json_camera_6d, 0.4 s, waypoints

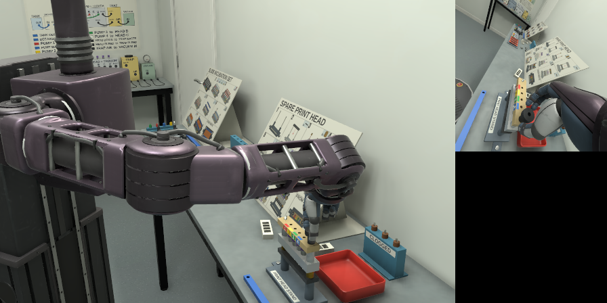R 153 143 804, -4 93 36, 11 -35 93, 32, tips 13 17 104, 20 62 106, 5 62 105, -8 34 55, -18 33 50. Base. Camera 559, -3 -94 -33
{"arm": {"position": [0.153, 0.143, 0.804], "rotation": [-0.993, -0.075, 0.088, 0.108, -0.354, 0.929], "gripper": 0.032, "thumb": [0.013, 0.017, 0.104], "index": [0.020, 0.062, 0.106], "middle": [0.005, 0.062, 0.105], "ring": [-0.008, 0.034, 0.055], "little": [-0.018, 0.033, 0.050]}, "base": [0.000, 0.000, 0.000]}

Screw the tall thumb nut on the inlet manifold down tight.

{"arm": {"position": [0.152, 0.143, 0.803], "rotation": [-0.999, -0.044, -0.007, 0.009, -0.349, 0.937], "gripper": 0.032, "thumb": [0.012, 0.017, 0.104], "index": [0.020, 0.062, 0.105], "middle": [0.005, 0.062, 0.105], "ring": [-0.008, 0.034, 0.055], "little": [-0.018, 0.033, 0.050]}, "base": [0.000, 0.000, -0.001]}
